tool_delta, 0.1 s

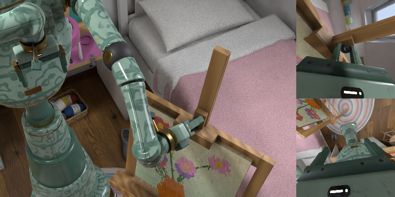R -289 861 721, 0 100 0, -89 0 -46, 110. L 159 1006 658, 71 27 65, 51 -83 -22, 28. Camera 2407, 1 80 60, 100 -1 0

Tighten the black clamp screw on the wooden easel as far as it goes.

R501501500 L500499499498501554492
